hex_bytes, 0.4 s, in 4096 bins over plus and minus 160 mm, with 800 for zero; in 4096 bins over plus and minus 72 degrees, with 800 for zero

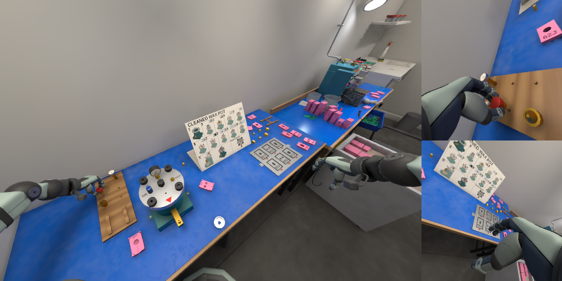R 394 423 276, 1 100 0, -9 0 100, 65, tips 13 1 105, 20 78 106, 6 78 106, -8 34 56. L -535 626 339, 1 100 0, -6 0 -100, 19, tips 13 -23 104, 19 -54 105, 5 -54 105, -8 -36 47. Base. Camera 1501, 0 67 74, 100 0 0

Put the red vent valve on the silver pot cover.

800800800800800800321800800800800800800800800800800800800B2C80A53A8047F673CF2A7F47DD7EF7FE8167F38018157F7800800800800800800
